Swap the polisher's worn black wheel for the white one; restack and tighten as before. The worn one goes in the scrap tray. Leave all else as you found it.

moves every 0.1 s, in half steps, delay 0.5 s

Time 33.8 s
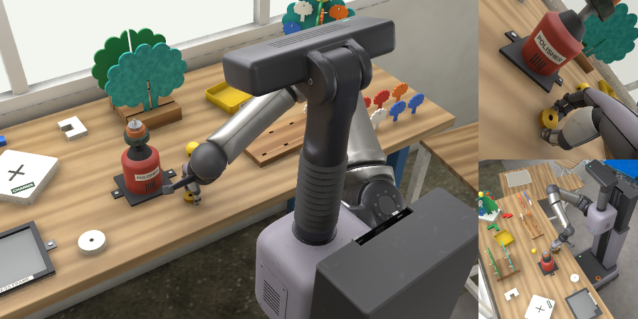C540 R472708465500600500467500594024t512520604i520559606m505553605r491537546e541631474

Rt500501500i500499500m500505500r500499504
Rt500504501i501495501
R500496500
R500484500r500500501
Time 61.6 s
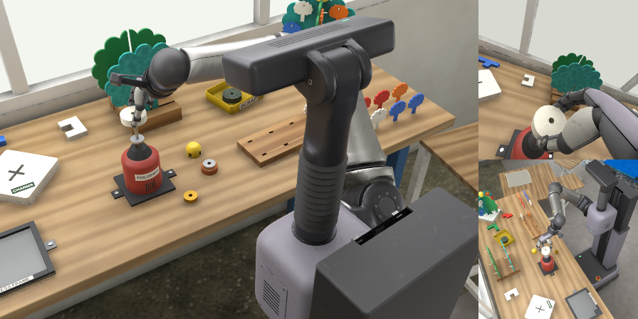C540 R443661477460592494485500599045t512509605i520566605m505567605r492536547e539626469

R499512497
R499512497
R499516497
R498520499
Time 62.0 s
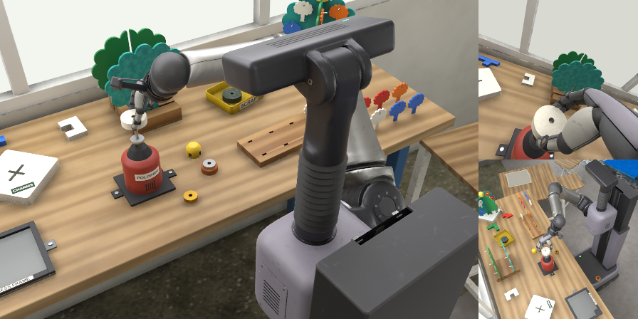C540 R443663477460592494485500599045t512509605i520566605m505567605r492536547e539626469

R498522499e498510508
R498500499t499515498e498500499
R497498498
hold
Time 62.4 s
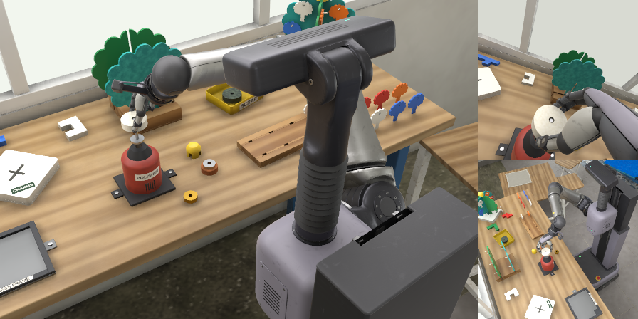C540 R443664477460591494485500599045t513509605i520566605m505567605r492536547e539626470

hold
hold
hold
R499510497
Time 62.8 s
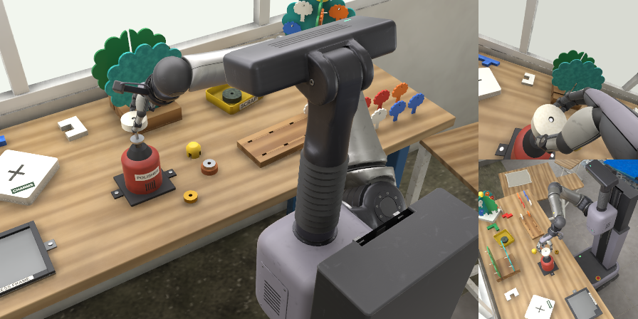C540 R443664477460591494485500599045t514509605i520566605m506567605r492536547e539626470

R499516497
R499522497
R499520497
R499520497
R499520497
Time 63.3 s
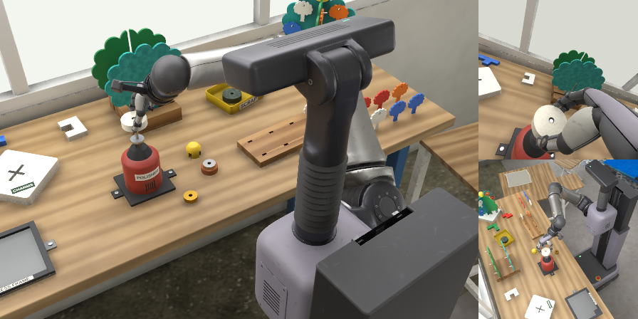C540 R443665477460592494485500599045t512509604i520566605m505567605r492536547e539626470

R499520497
R499520497
R499520497
R499520497
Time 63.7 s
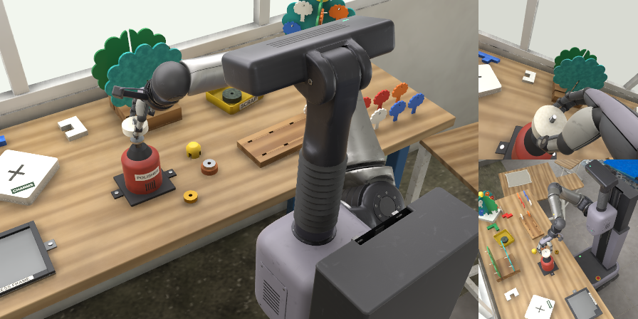C540 R443668477460592494485500599045t512509604i520566605m505567605r492536547e539627470

R499514497
hold
hold
Rt500511499i500494499m500495499
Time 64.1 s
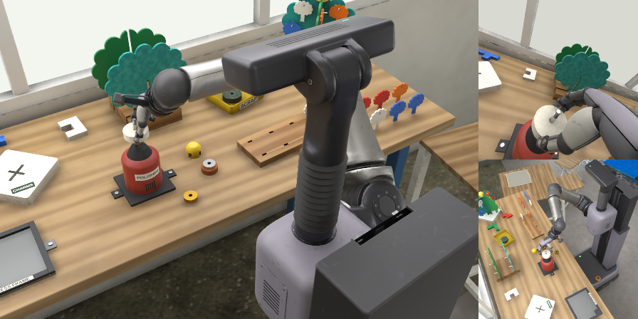C540 R443672477460592494485500599045t512509604i520566605m505567605r492536547e539627471

Rt500504500i500498500m500498500
Rt500499500i500501500m500501500
Rt500498500i500502500m500502500
Rt500497500i500503500m500503500
Rt500496500i500504500m500504500
Rt501495500i500507500m500507500r500499504
Rt501497500m500505500r500498506
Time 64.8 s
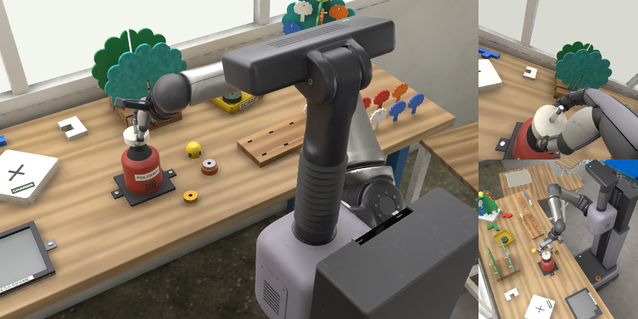C540 R443674477460592494485500599047t512508604i520567605m505568605r492536547e539628471

Rr500498507
hold
Rr500500503
Rr500500502
R500496500
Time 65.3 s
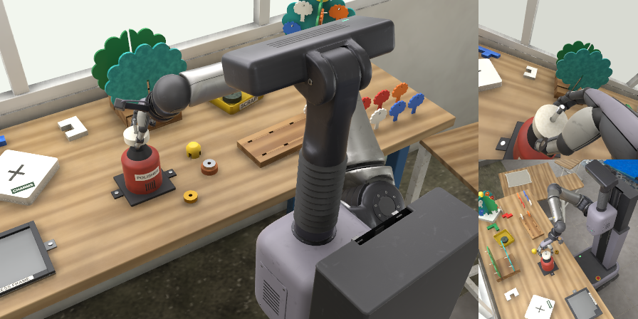C540 R443674477460592494485500599055t512504604i520572605m506572605r492536547e538628471

R501484498
R501466498
R499442497e504490493
R504426500e505488491
R528426508501500498500
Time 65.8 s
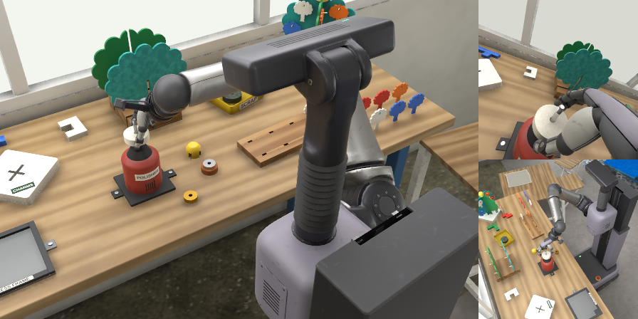C540 R443674477460592494485500599060t512503604i520576605m506575605r492534555e538628471

R557436518500502496500
R588458528500504496500
R606482534501506494500e593504517
R612508538500506493500e599518523
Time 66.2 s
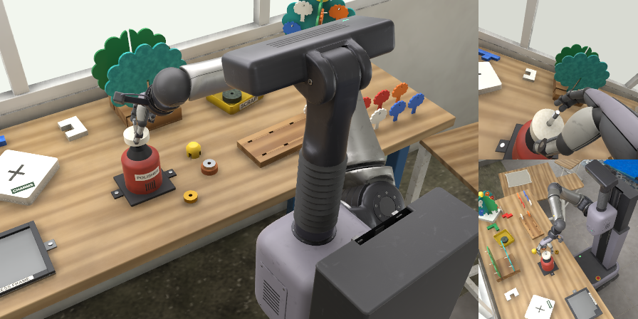C540 R443668477460592494485500599060t512503604i520576605m506575605r492534555e539626470

R609532536501506491500e594528523
R595558532502506489500
R579580525502508489500
R557600518502508489500
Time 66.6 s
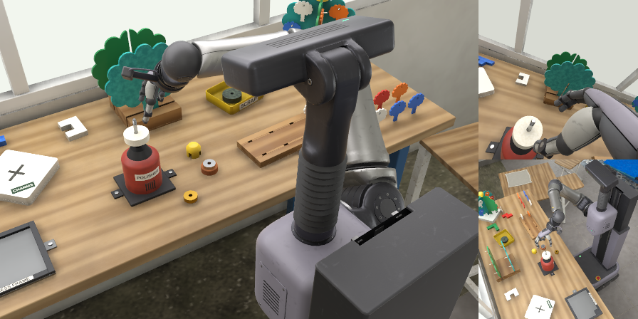C540 R451658480462592494486500599060t512503604i520576605m506575605r492534555e547624470

R539612512501508491500e522536521
R522620506501506491500e501536524
R511618502500504493500
R503604499500504493500
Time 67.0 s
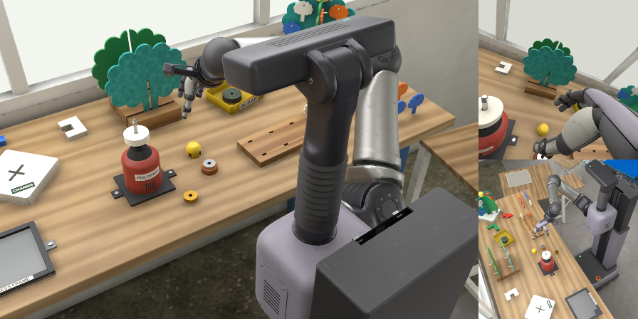C540 R470662487466594496489500599060t512503604i520576605m506575605r492534555e563628473

R499582497
R499550497500502496500
hold
hold
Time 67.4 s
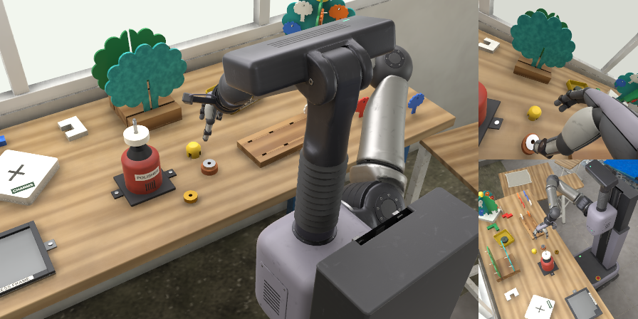C540 R479681490471596498494500600060t512503604i520576605m506575605r492534555e569634477

R499500497
hold
R498502499t500504500i500495500m500496500
R498516499i499497500m500498500
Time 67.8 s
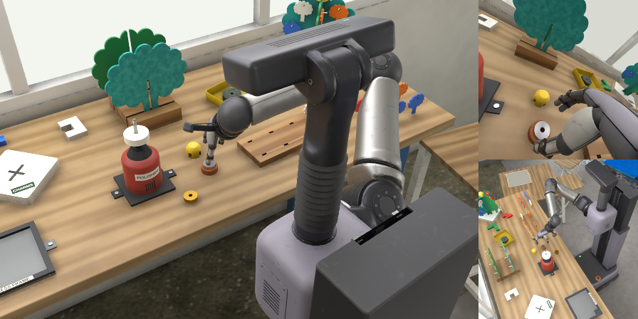C540 R480697490474597499496500600060t512503604i520576605m506575605r492534555e565638480

R500532500t500509500i499495500m500496500r500500499
R501542498t500501500i500499500m500499500r500500501
R501544498t500506500i500496500m500496500r500500499
R498536499t500499500i500499500m500499500r500500501e491518511
R498528499
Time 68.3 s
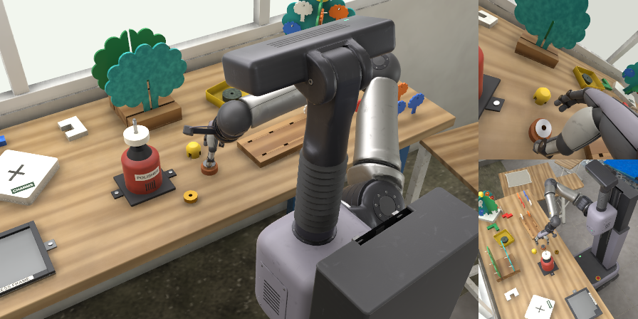C540 R480698490474597499496500600059t512503604i520575605m506575605r492534555e565638480

R498516499
hold
hold
hold
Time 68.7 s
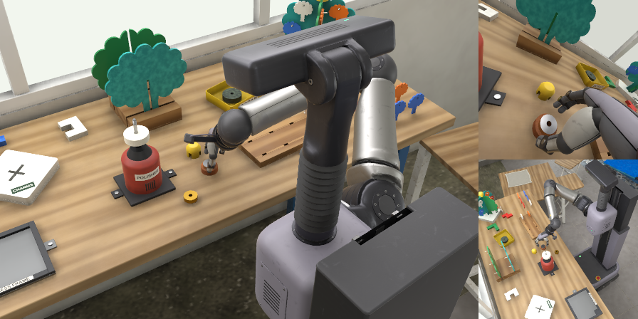C540 R480704490474597499496500600050t512509605i520571605m505571605r492534555e563639481

Rt500504500i500496500m500496500
Rt500512500i500488500m500488500
Ri500488500
Rt500503500i500499500m499494500
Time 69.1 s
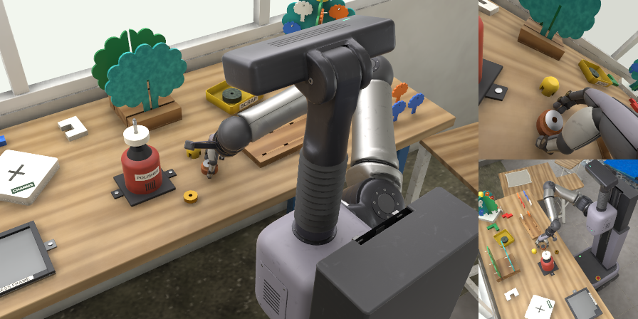C540 R480708490474597499496500600049t512508605i520570605m506571605r492534556e562641482

Rt501504499i500499500m499502500r500500499
Rt501509498i499496499m499500499r500500497
R499498497t501514497i499494499m500498499
R501488498t501512498m500496499
R500472500500498500500t501513497i499491498m500493499r500500498
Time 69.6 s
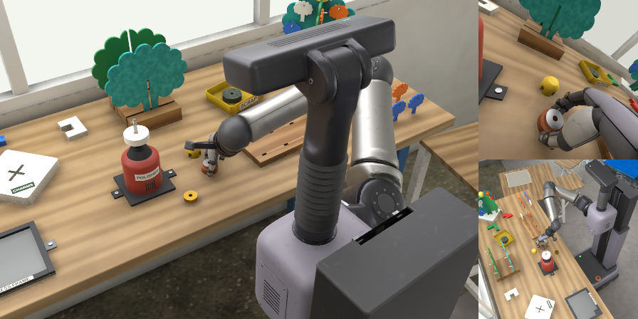C540 R480708490474597499496500600034t512515605i520563606m506562605r492534556e562641482

R498448499500494500500r500500498
R498428499500492500500r500500498
R499406497500490500500r500500498
R499390497500488500500e531476479
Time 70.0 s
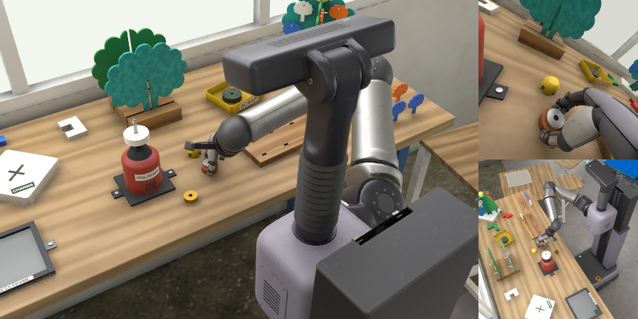C540 R480707490475597499496500600033t512518604i520563605m505563604r492534553e562641482

R495378497500486500500r500500498e526476481
R487376494500484500500e514474481
R475378492500484500500e498468480
R463384487500482500500i500492499r500501498e479466480
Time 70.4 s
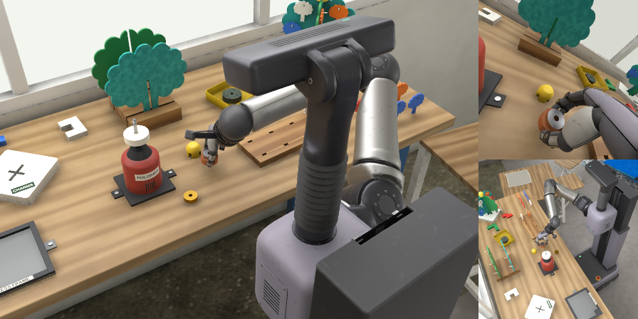C540 R480699490475597498492500600032t512517604i520562605m505562605r492534551e565639480

R444396480502482501500e458464481
R427410474502480501500e439466481
R406436466500482500500e419470483
R394460463500482500500t500514498r500501499e404476484
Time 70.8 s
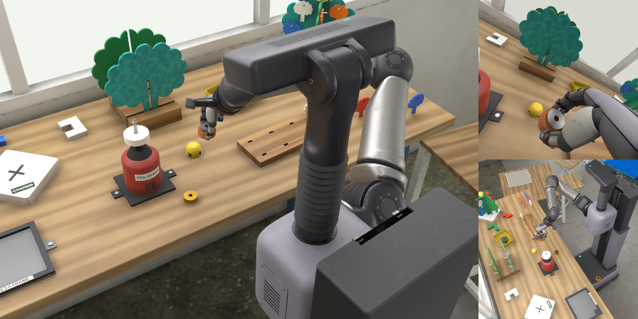C540 R478676490475597495483501599032t512517604i520562605m505562605r492534549e569633476

R386482460500484500500e398484482
R390496461502486501500e401494482
R406510466502488501500
R428518472
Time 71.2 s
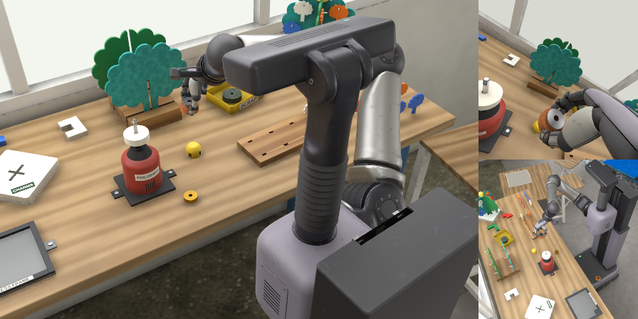C540 R469661486475597493473500596032t512517604i520562605m505562605r492535547e563628474

R458514484499496502500
R482508491499498502500
Rt502514497r500501500
hold
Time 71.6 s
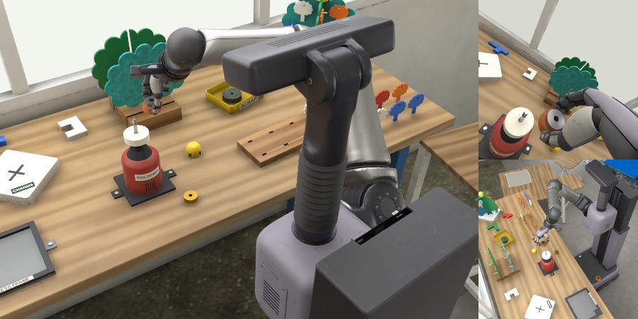C540 R450658480477597491464500593032t511517605i521562605m505562605r492535547e546625470

hold
hold
R500500496
hold
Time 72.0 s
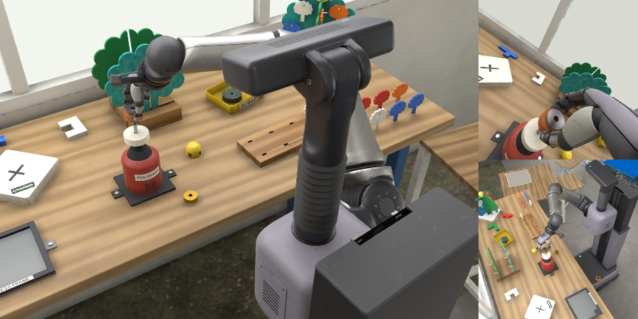C540 R442660477476597490462500592032t511517605i521562605m505562605r492536547e538626469

R500504496
R500508496
R499510497
R499512497
R501512498
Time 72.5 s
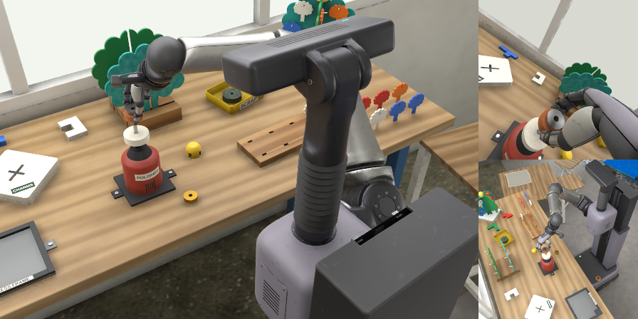C540 R443660477476597490461500592032t512517605i521562605m505562605r492536547e538626469

R501514498
R501512498
R499512497
R499512497
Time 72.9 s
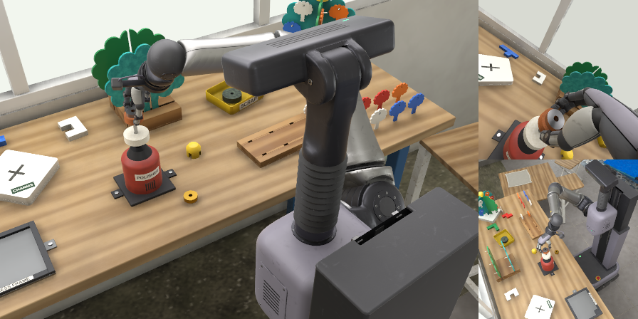C540 R443662477476597490461500592032t512517605i521562605m505562605r492536547e538626469

R499512497t503514497i498492499
R501512498
R500512500
R500512500
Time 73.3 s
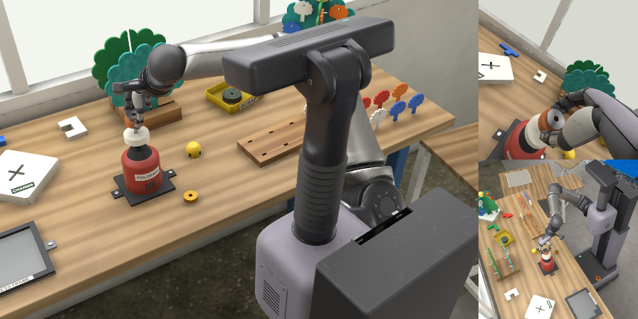C540 R443664477476597490461500592032t512517605i521562605m505562605r492536547e538626469

R499514497
R499514497
R499512497
hold
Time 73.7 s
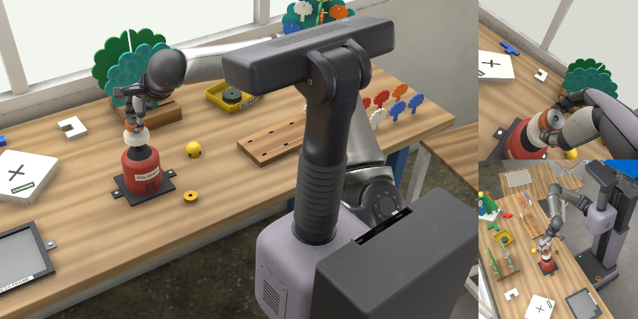C540 R443666477476597490461500592032t513517605i520562606m505562605r492536547e538627470

Rt500514497
R501500498
hold
hold
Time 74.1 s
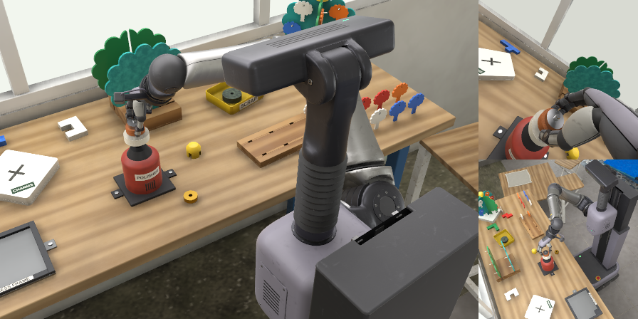C540 R443669477476597490461500592032t513517605i520562606m505562605r492536547e538627470

Rt500510498i499494499m500496499
Rt500504500i500498500m500499500
Rt500499500i500501500m500501500
Rt500498500i500502500m500502500
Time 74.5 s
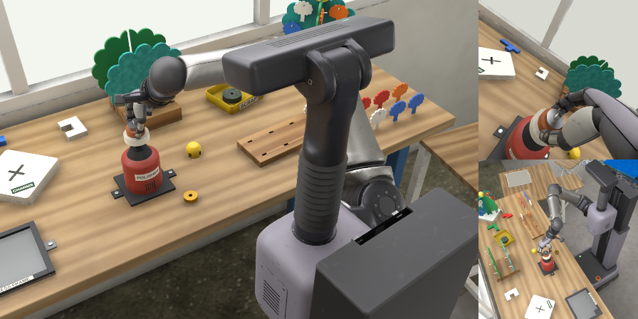C540 R443670477476597490461500592032t513517605i520562606m505562605r492536547e538627470

Rt500497500i500504500m500504500
Rt500496500i500505500m500505500
Rt500494500i500505500m500508501r500499504
Rt500496500r500497505
Rm500502500r500498506
Rm500499500r500499505
Rr500500504
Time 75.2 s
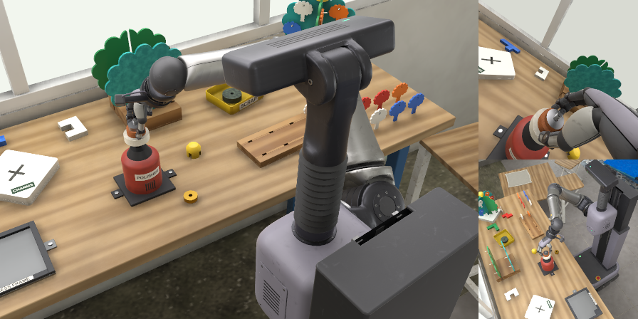C540 R443670477476597490461500592036t513515605i520564606m505563605r492536547e538627470

hold
R499496497
R499482497e499502502
R499466497
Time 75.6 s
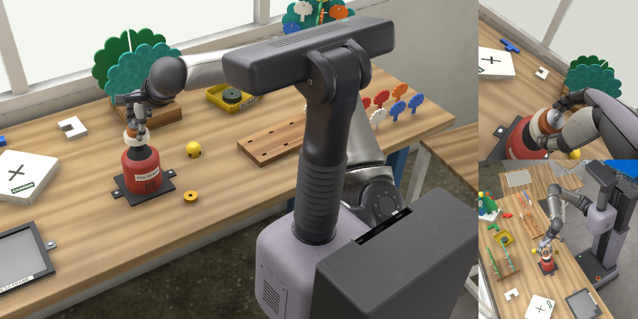C540 R443670477476597490461500592047t512510605i520569606m505571605r492534551e538627470

R505442496
R516430493501500498500
R549438478503500495500i500499500
R582462466504502490500e562476494
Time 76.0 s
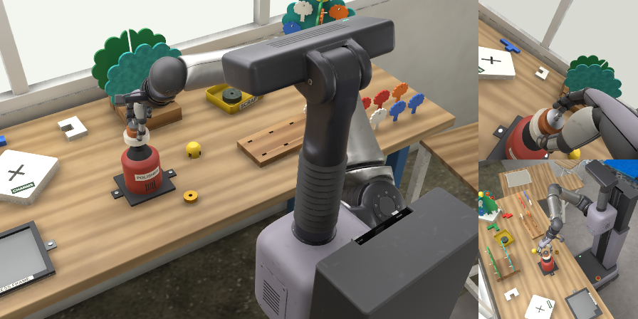C540 R443670477476597490461500592047t512510605i520569606m505569605r492534555e538627470

R606492457506502487500e577482500
R610516455507504485500e578490503
R595552460508504484500e561498504
R576584467506504483500e538506507
